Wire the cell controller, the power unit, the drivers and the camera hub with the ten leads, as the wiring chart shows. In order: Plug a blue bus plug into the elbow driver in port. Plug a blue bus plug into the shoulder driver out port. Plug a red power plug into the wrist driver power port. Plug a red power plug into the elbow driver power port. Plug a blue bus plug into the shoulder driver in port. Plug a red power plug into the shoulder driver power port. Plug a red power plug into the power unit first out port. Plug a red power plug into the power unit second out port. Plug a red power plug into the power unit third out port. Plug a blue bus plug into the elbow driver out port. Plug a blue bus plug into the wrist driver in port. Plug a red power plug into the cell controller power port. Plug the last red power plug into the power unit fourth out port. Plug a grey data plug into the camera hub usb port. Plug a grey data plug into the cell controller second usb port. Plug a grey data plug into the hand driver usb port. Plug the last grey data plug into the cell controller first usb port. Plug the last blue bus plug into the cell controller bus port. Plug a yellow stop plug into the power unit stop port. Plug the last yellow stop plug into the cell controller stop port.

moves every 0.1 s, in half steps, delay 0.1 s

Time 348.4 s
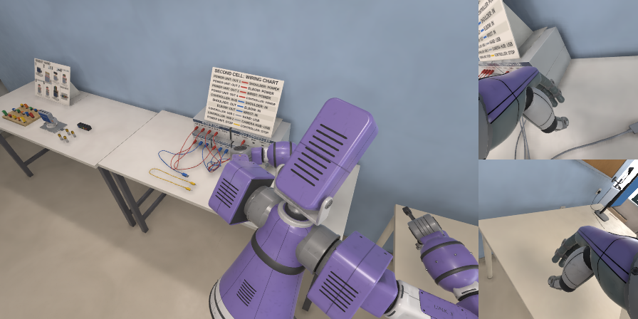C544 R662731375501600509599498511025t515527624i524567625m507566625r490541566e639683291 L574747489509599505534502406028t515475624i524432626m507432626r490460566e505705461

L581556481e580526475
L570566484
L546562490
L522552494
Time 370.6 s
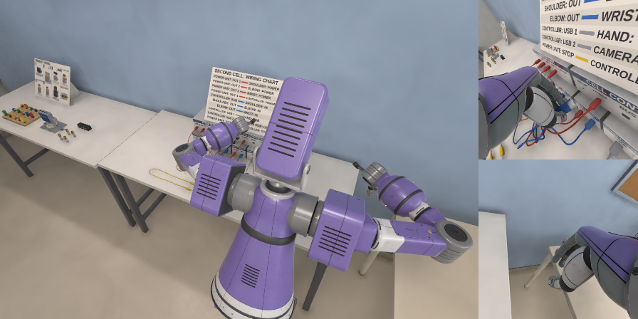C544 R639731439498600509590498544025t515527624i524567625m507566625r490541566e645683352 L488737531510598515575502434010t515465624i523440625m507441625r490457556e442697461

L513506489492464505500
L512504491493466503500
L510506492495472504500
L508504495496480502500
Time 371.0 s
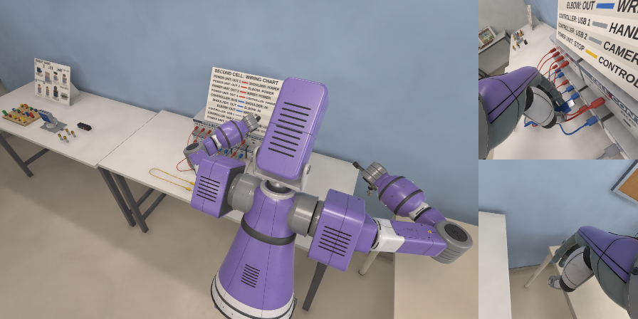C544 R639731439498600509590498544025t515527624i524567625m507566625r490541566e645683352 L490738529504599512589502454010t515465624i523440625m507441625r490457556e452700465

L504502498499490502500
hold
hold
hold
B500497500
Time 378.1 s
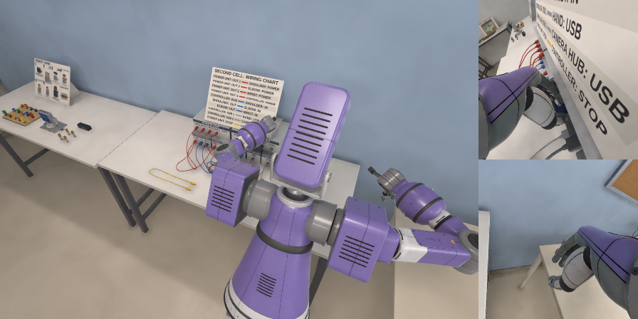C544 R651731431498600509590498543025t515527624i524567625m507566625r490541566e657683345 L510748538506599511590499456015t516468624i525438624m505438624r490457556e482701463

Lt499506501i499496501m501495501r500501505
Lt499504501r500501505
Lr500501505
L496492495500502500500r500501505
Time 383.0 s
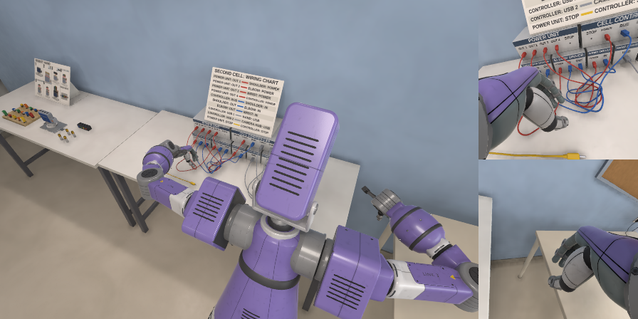C544 R638731407498600509590498544025t515527624i524567625m507566625r490541566e644683321 L429752502528596497482502402025t515474625i524434625m506434625r490459566e416685411

L432548434506530525500
L443548440507530520500
L457544456505526515500
L474536473504518509500
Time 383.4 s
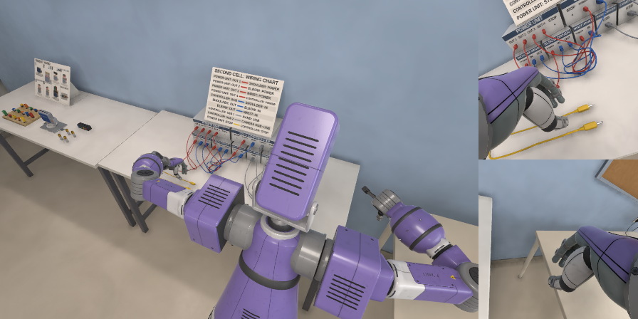C544 R638731407498600509590498544025t515527624i524567625m507566625r490541566e644683321 L416762490513599497462502408025t515474625i524434625m506434625r490459566e413682407

L489522487501510505500
hold
L501500498
hold
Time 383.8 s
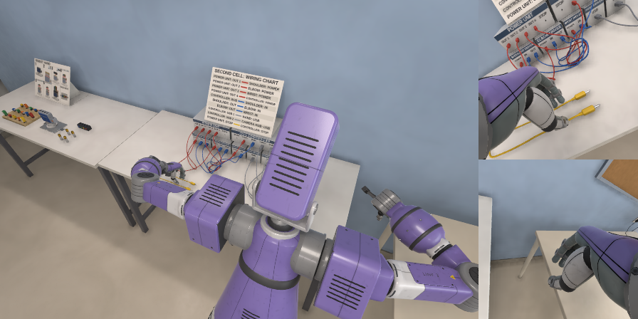C544 R638731407498600509590498544025t515527624i524567625m507566625r490541566e644683321 L415765489511599497457502410025t515474625i524434625m506434625r490459566e413684407

hold
L525512489
L548528478
L548550475
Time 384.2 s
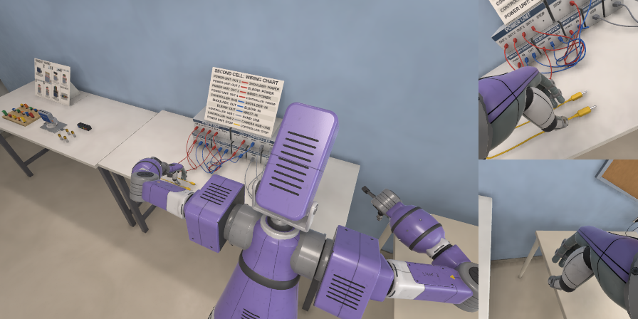C544 R638731407498600509590498544025t515527624i524567625m507566625r490541566e644683321 L420767486511599497457502410025t515474625i524434625m506434625r490459566e413681406

L534560483500498500500
L517542491
hold
L499504497
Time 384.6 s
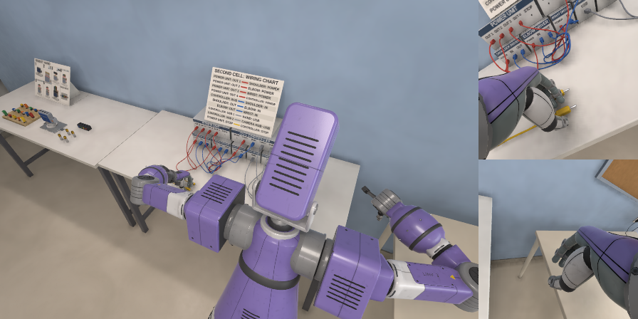C544 R638731407498600509590498544025t515527624i524567625m507566625r490541566e644683321 L424775484511599498458502409025t515474625i524434625m506434625r490459566e413686405

hold
Lm501499500
hold
Lt500495499i500503500m500502500
Lt500493499i500505500m500504500
Lt500494500i500505500
Lt500496500i500505500m500504500
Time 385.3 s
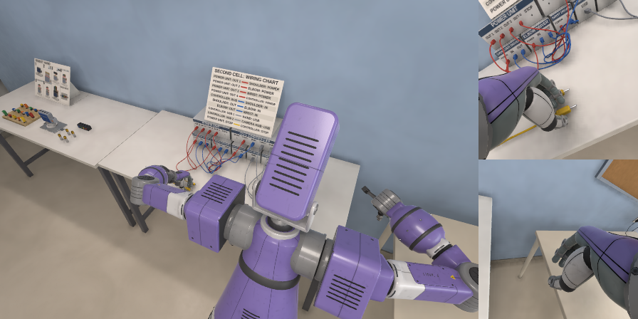C544 R638731407498600509590498544025t515527624i524567625m507566625r490541566e644683321 L424775484511599498458503409017t515469624i524437625m506437625r490459566e413686405

Lt500497500i500505500m500503501
Lt500496500i500505500m500503501
Lt500496500i500505500m500504501
Lt500499500i499501500m501500500
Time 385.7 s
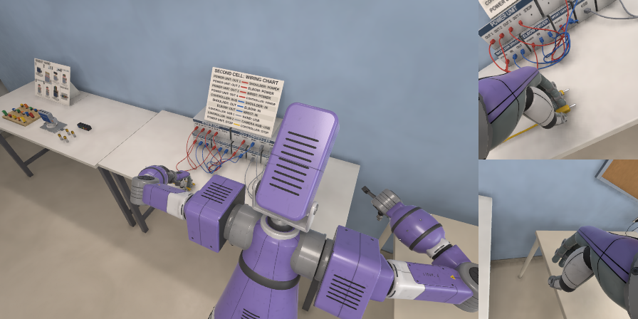C544 R638731407498600509590498544025t515527624i524567625m507566625r490541566e644683321 L424775484511599498458502409010t515466625i524442626m506441625r490459566e413686405

Lt501491497i499504498m500503498r500500499
Lt502482493i498508496m499506496r500500497
Lt503478491i498511496m499509496
Lm499509496r500500497
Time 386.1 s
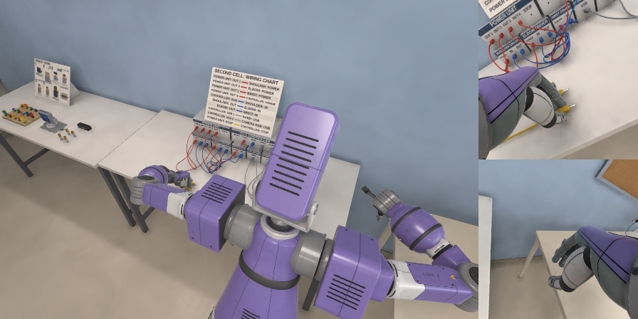C544 R638731407498600509590498544025t515527624i524567625m507566625r490541566e644683321 L424776484511599497458502409007t515464624i524443625m506442624r490459564e413686405

Li498511496m500510496r500500497
hold
Lr500500497
hold
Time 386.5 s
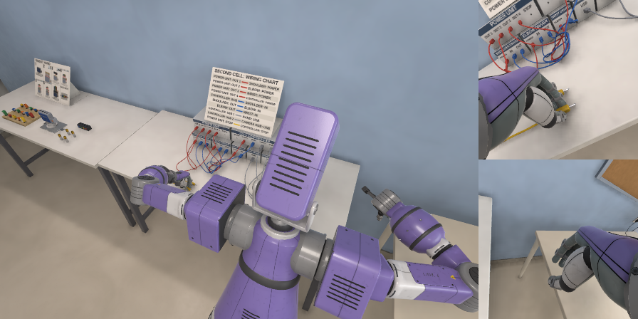C544 R638731407498600509590498544025t515527624i524567625m507566625r490541566e644683321 L424776484511599497458502409006t515464624i524443625m507442625r490459560e413686405

Lt502480492r500499497
L500500500
L501490503
L505476508499500497500r500499498
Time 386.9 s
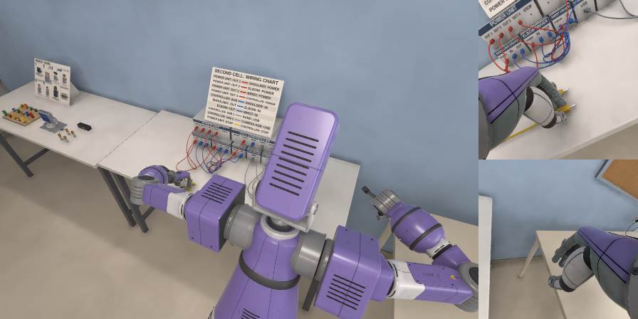C544 R638731407498600509590498544025t515527624i524567625m507566625r490541566e644683321 L424775484511599497458502409007t515464624i524443625m507442625r490458557e413685405

L521448524495500492500
L539428540492500486500
L555422552492500482500
L565432555492500479500
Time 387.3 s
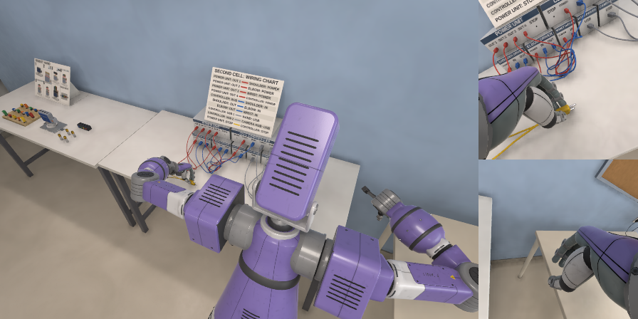C544 R638731407498600509590498544025t515527624i524567625m507566625r490541566e644683321 L432762491519598493458502409006t515464624i524443625m507442625r490457556e414684408

L571440556490500478500
L577446555491498480500
L577454546493488484500
L574460537496476488500
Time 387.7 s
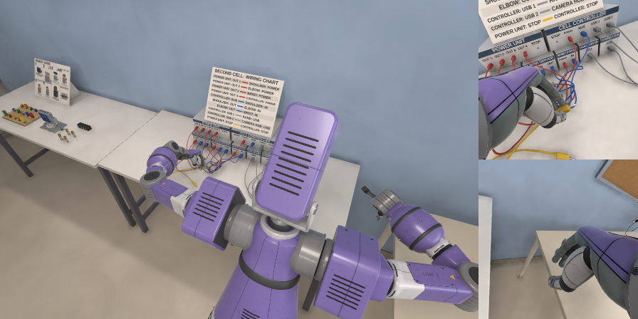C544 R638731407498600509590498543025t515527624i524567625m507566625r490541566e644683321 L448750502533594487462501408006t515464624i524443625m507442625r490457556e421690415

L562468525498466492500e493476500
L548478513499462495500
L539486505501462498500
L538490499500462500500
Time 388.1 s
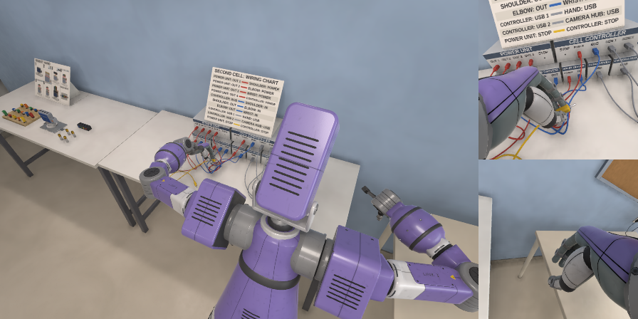C544 R638731407498600509590498544025t515527624i524567625m507566625r490541566e644683321 L459745506539592496487501401006t515464624i524443625m507442625r490457556e419685414

L538492495500462500500
L537492492501462503500
L535496488501462505500
L532498486500462507500
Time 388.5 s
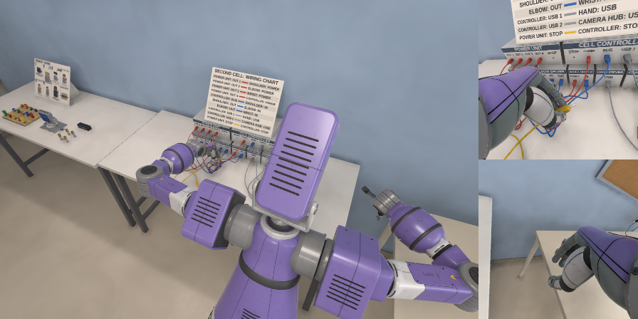C544 R638731407498600509590498544025t515527624i524567625m507566625r490541566e644683321 L467744505536593506514502401006t515464624i524443625m507442625r490457556e417682413

L528500484498462508500
L526500483497462510500
L522502483496462511500
L521504480496464511500
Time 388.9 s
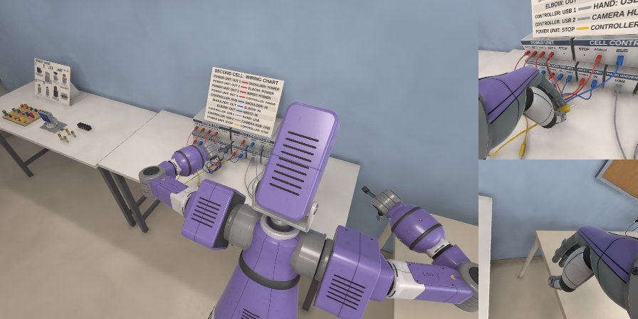C544 R638731407498600509590498544025t515527624i524567625m507566625r490541566e644683321 L472744501527595513541502409006t515464624i524443625m507442625r490457556e420687415

L521504480494464510500
L521506477494462510500
L518508478492464509500t503480493m498511495r500499500
L515510479492464509500
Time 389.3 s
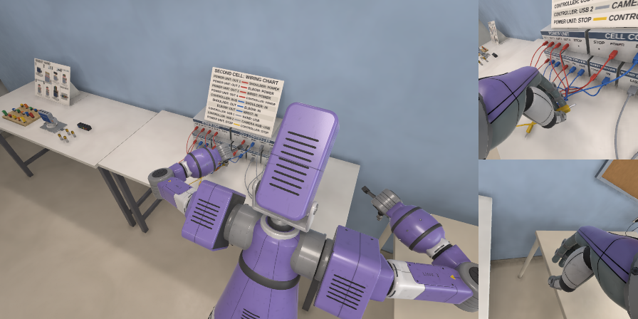C544 R638731407498600509590498544025t515527624i524567625m507566625r490541566e644683321 L476745497516597516563502423006t515464624i524443625m507442625r490457556e427694420

L513510482490464508500
L511510481490464508500e545526527
L510510483491464507500e545522527
L508508486492464505500e544522524
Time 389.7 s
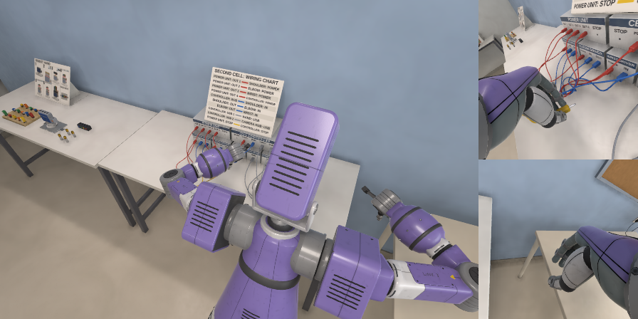C544 R638731407498600509590498544025t515527624i524567625m507566625r490541566e644683321 L478747493507599513581502442007t515464624i524443625m506443625r490457556e436700425

L508508491493470503500e538518518
L506506494496478502500
hold
L501502498499496502500
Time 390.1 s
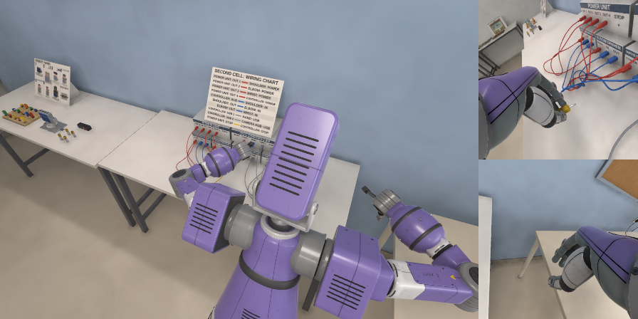C544 R638731407498600509590498544025t515527624i524567625m507566625r490541566e644683321 L479748491504599511590502456007t515464624i524443625m506443625r490457556e441703428

hold
hold
hold
hold
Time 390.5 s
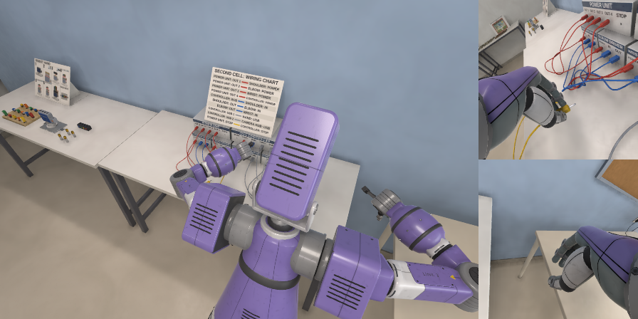C544 R638731407498600509590498544025t515527624i524567625m507566625r490541566e644683321 L479748491503599511590502457007t515464624i524443625m506443625r490457556e442703428

B502503500
B507508500
B512515500
B517521500
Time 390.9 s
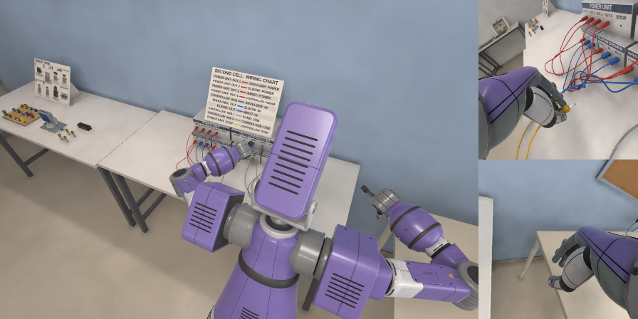C544 R636731410498600510590498544025t515527624i524567625m507566625r490541566e643683325 L478748494503599511590502457007t515465624i524443625m506443625r490457556e440703431

B521527501
B524531501
B526534501
B526534500
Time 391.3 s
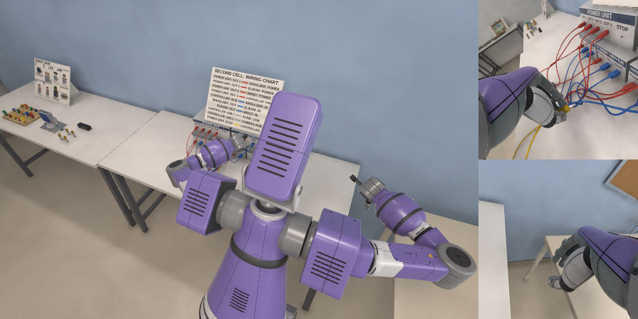C544 R629731426498600509590498544025t515527624i524567625m507566625r490541566e635683339 L470748509503599511590502457007t515465624i524443625m506443625r490457556e432703446

B526534500
B526534501
B524531501
B521527501
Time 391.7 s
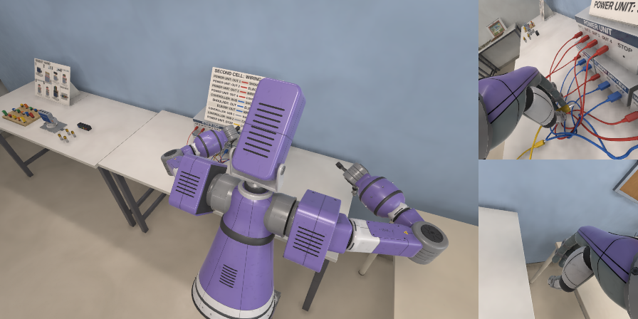C544 R620731442498600509590498544025t515527624i524567625m507566625r490541566e627683356 L461748525503599511590502457007t515465624i524443625m506443625r490457556e424703461

B517521500
B512515500
B506508500
hold
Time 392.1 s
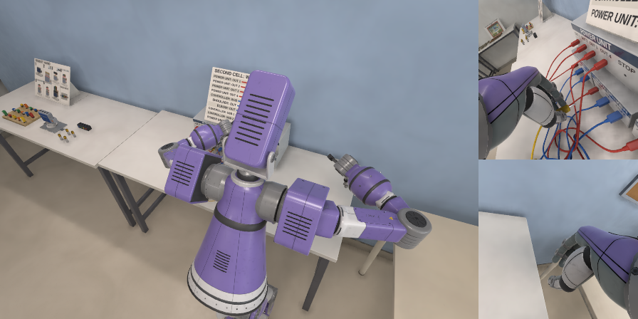C544 R616731450498600509590498544025t515527624i524567625m507566625r490541566e623683364 L457748533503599511590502457007t515465624i524443625m506443625r490457556e420703469

hold
Lt502479492m500509496
L500500500
hold
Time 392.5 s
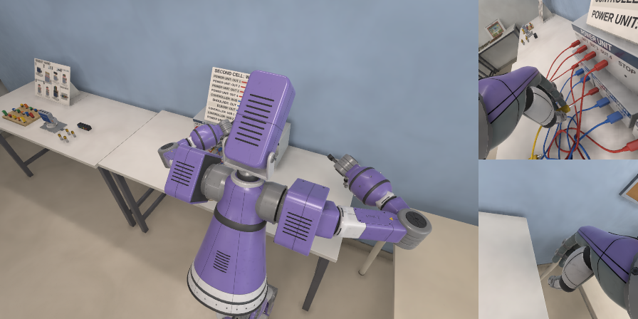C544 R617731450498600509590498544025t515527624i524567625m507566625r490541566e623683363 L457748533503599511590502457007t515464624i524443625m506443625r490457556e420703469

hold
hold
hold
hold
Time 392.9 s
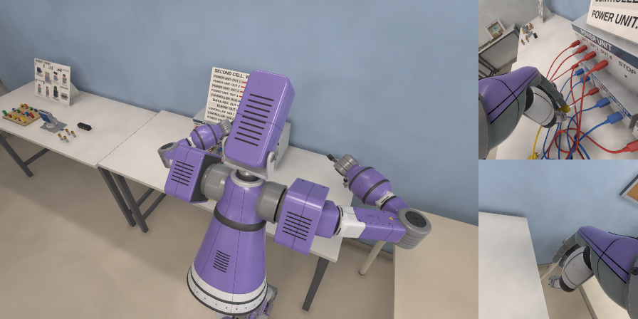C544 R617731450498600509590498544025t515527624i524567625m507566625r490541566e623683364 L457748533503599511590502457007t515464624i524443625m506443625r490457556e420703469

hold
L502494504
L507488511
L515484530
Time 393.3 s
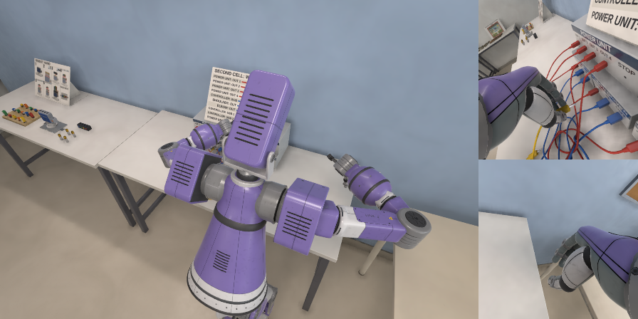C544 R616731450498600509590498544025t515527624i524567625m507566625r490541566e623683364 L458747534503599511590502457007t515464624i524443625m506443625r490457556e421703470

L522486546
L520500540
L513518524
L506518510
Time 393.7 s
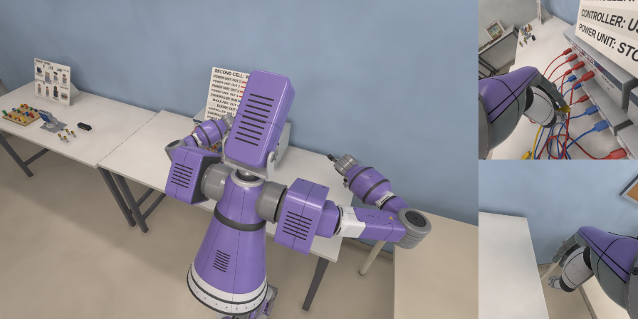C544 R617731450498600509590498544025t515527624i524567625m507566625r490541566e623683364 L462747541503599510590502457007t515464624i524443625m506443625r490457556e428704474

hold
hold
hold
hold
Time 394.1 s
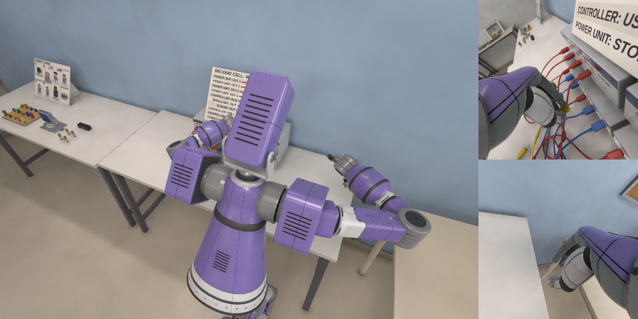C544 R616731450498600509590498544025t515527624i524567625m507566625r490541566e623683364 L462748542503599511590502457007t515464624i524443625m506443625r490457556e429704473

hold
hold
hold
hold
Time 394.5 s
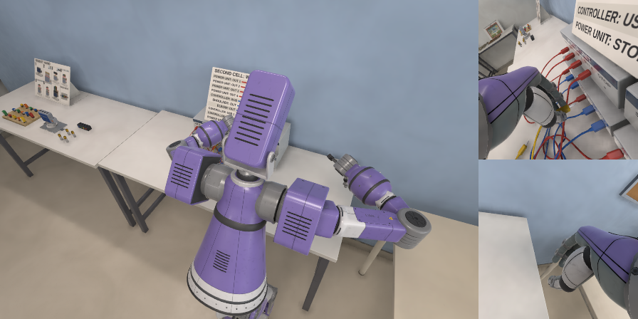C544 R616731450498600509590498544025t515527624i524567625m507566625r490541566e623683364 L462748542503599511590502457007t515464624i524443625m506443625r490457556e429704473

hold
L511500525498504499500
L520502549498506499500
L524502554498506499500
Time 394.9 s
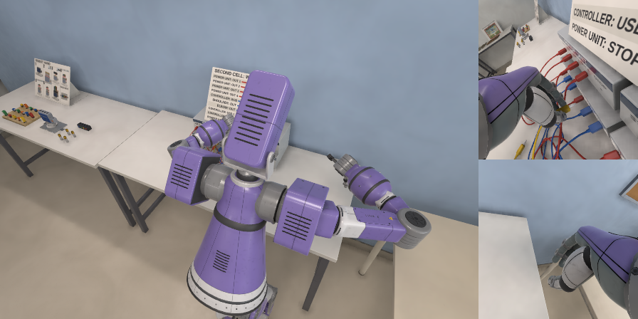C544 R616731450498600509590498544025t515527624i524567625m507566625r490541566e623683364 L464748547504599510589501455007t515464624i524443625m506443625r490457556e433704475

L520500545500506500500
L514498532
L510500522
L509500520
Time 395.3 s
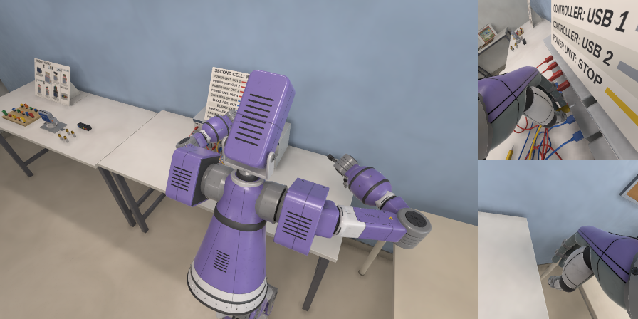C544 R616731450498600509590498544025t515527624i524567625m507566625r490541566e623683364 L467748554504599509588501453007t515464624i524443625m506443625r490457556e440703478

L510500518
hold
L502500504
L502500501
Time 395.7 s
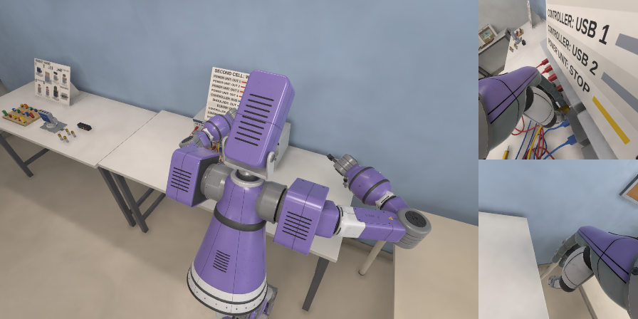C544 R616731450498600509590498544025t515527624i524567625m507566625r490541566e623683364 L468748556504599510588501453007t515464624i524443625m506443625r490457556e443702479

hold
hold
L504500505
L507500509t503471487i497515494m499514493
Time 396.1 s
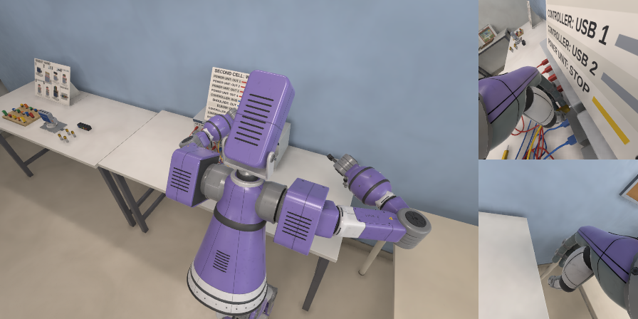C544 R616731450498600509590498544025t515527624i524567625m507566625r490541566e623683364 L468748557504599510588501453007t515464624i524443625m506443625r490457556e443702479

L510500511t504470486m499515492
L510500511t504468485i496517493m499516491
L512498512
L513498513
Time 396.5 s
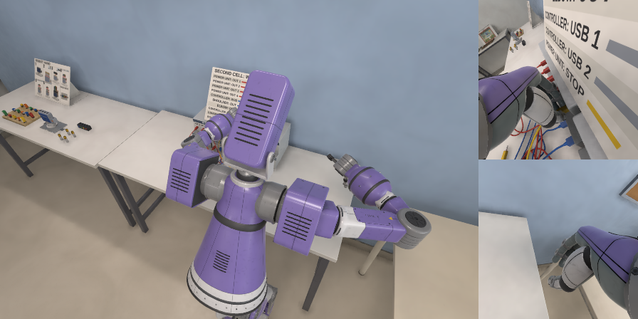C544 R616731450498600509590498544025t515527624i524567625m507566625r490541566e623683364 L469748558503600509588501453006t514464624i522443625m509443624r490457556e445701480

L514500511
L515500509
L516500507
L516500505
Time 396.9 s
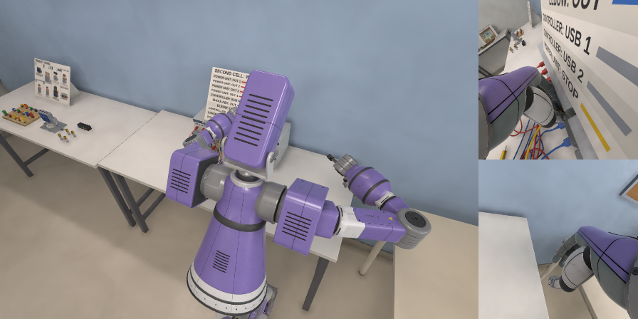C544 R616731450498600509590498544025t515527624i524567625m507566625r490541566e623683364 L470748559503600509589502454006t513464624i522443625m509443624r490457556e447701481

L516500505t506468485m496516492
L516500505
hold
hold
L508502502
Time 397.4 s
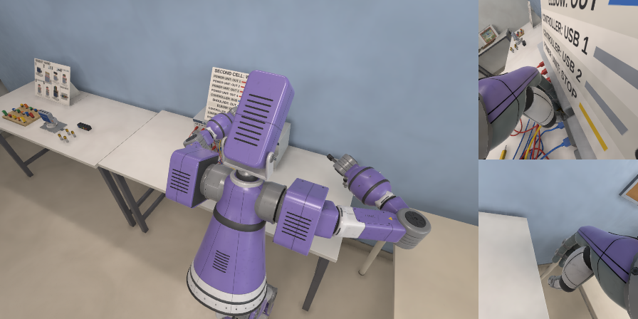C544 R616731450498600509590498544025t515527624i524567625m507566625r490541566e623683364 L470748559503600509589502454006t514464624i522443626m509443624r490457556e447701481

L500502500
L497502498t507468485m496517491
L498502496e488496500
hold
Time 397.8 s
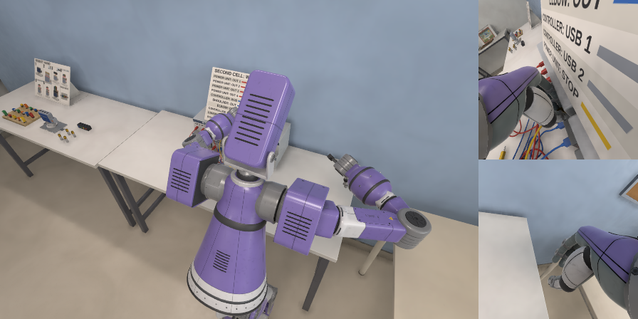C544 R617731450498600509590498544025t515527624i524567625m507566625r490541566e623683363 L469748559504599510588501453006t515464624i522443626m502444624r490457556e445701480

Lm503512494
Lt504467484m505509495
Lt502474489i499514494m504506497
Rt500502500i500498500m500499500 Lt500481493i499510496m501506497
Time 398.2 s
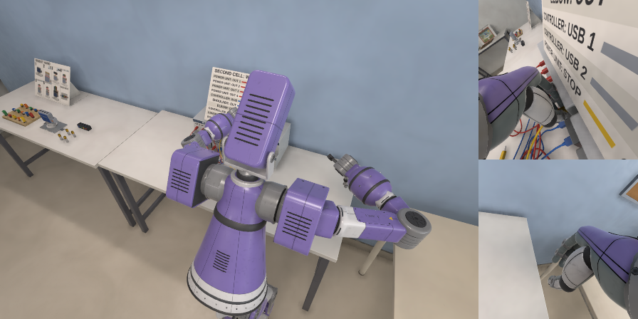C544 R617731450498600509590498544025t515527624i524567625m507566625r490541566e623683364 L469748558504599510588501453006t517464624i523443626m506443625r490457556e445701480

Rt500504499 Lt500494498i500504499m498503499
Rt500501500i500499500 Lt500501500i499500500m498501500
Lt500501500i499499500m499500500
Lt500501500i499498500m499499500
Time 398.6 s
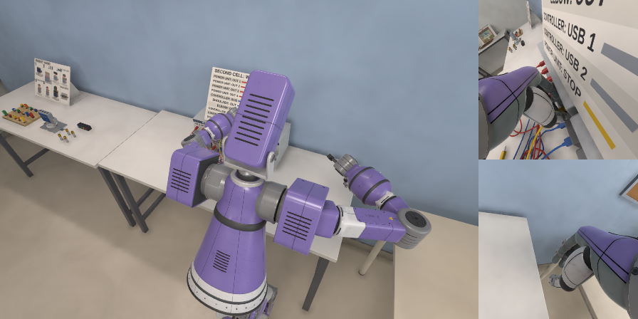C544 R616731450498600509590498544022t515528624i524565625m507566625r490541566e623683364 L469748558504599510588501453010t516467625i523441626m504442625r490457556e445701480

Lt500501500i499498500m499498500
Lt500505500i500494500m499494500r500501502
Lt500508500i501493500m501491500r500501505
Lt499506500m502493500r500501505
Lm503496500r500501505
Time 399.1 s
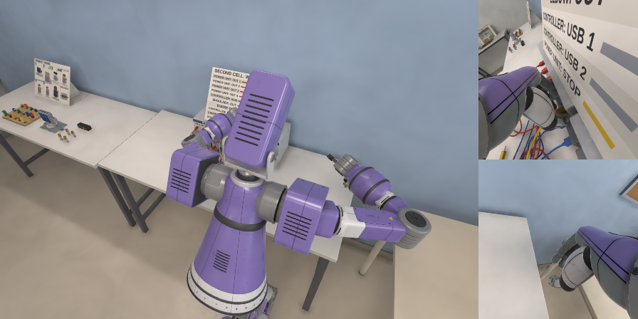C544 R616731450498600509590498544022t515528624i524565625m507566625r490541566e623683364 L469748558504599510588501453024t516473625i523434626m504434625r490458560e445701480

Lt499500500r500501505
Lr500501504
R499502497 L498498499r500501503
R490516485500496500500 L494484487500502500500r500501502
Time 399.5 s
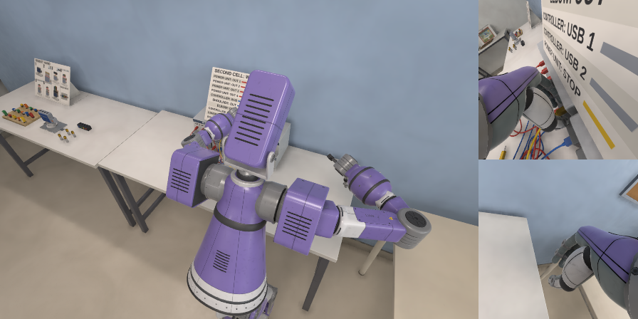C544 R616731450498600509590498544022t515528624i524565625m507566625r490541566e623683363 L469748558504599510588501453025t515473625i523433626m506433625r490459565e445701480

R483532469502490501500 L490468473500508500500
R476544458502488501500 L490452454500518500500
R476550455502490501500 L492446439500528500500
R479546464502492501500 L497450431500532500500
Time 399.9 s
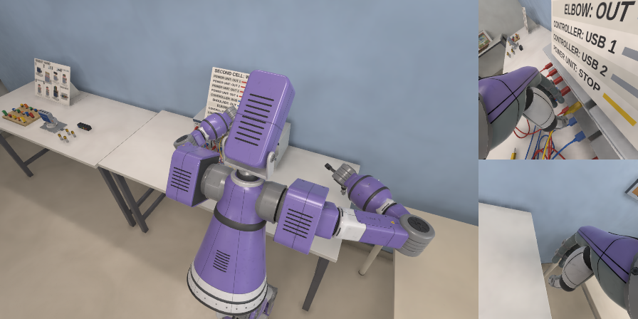C544 R612740442497599510586498550022t515528624i524566626m507565625r490541566e623683356 L467739550505599510582502443025t515473625i523433626m506433625r490460566e432700477

R486536473502492501500 L505458429498534499500
R492518486 L513470431497534501500
L519478432497536501500e450482479
L522486436498536499500e458484480
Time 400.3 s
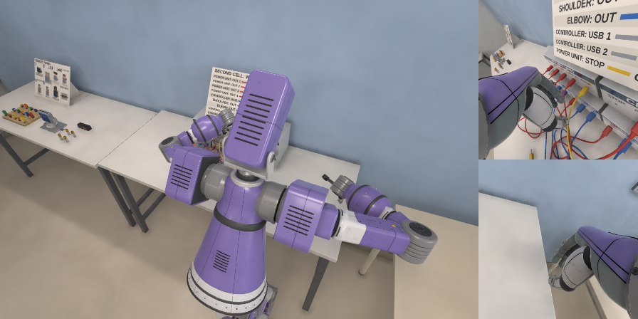C544 R610745438496599511585498553022t515528624i524566625m507565625r490541566e622682352 L470732535507599508565502424025t515473625i523433626m506433625r490460566e419697472

L524490440498536499500e463486480
L526496445498534499500e471488483
L525500450497534501500
L522502459499534502500
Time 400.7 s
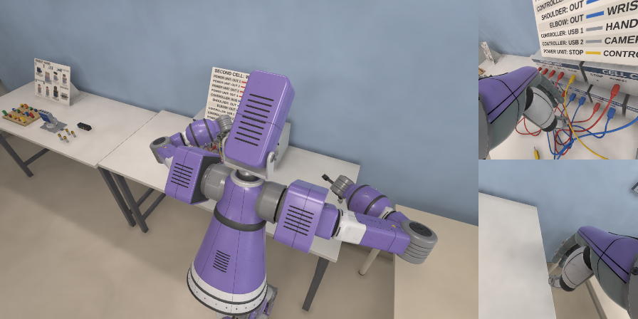C544 R610744438496599511585498553022t515528624i524566625m507565625r490541566e622682352 L475731523508599506544502410025t515473625i523433626m506433625r490460566e413695468

L518502466500534500500
L512502479498528499500
L507502488498520499500
L503500495500510500500
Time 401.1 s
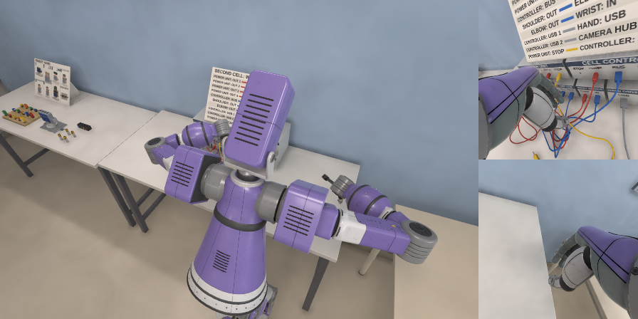C544 R610744438496599511585498553022t515528624i524566625m507565625r490541566e622682352 L478731517509600504524502403025t515473625i523433626m506433625r490460566e409693465

L501500498
hold
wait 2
B500502500
B500504500
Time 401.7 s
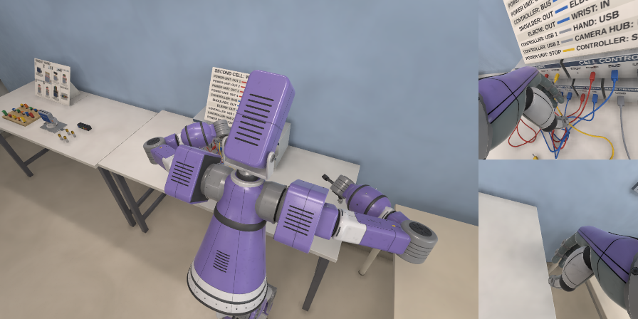C544 R610744438496599511585498553022t515528624i524566626m507565625r490541566e622682352 L478731517509600504523502403025t515473625i523433626m506433625r490460566e408692465

B500506500
B500508500
B500510500
B500512500
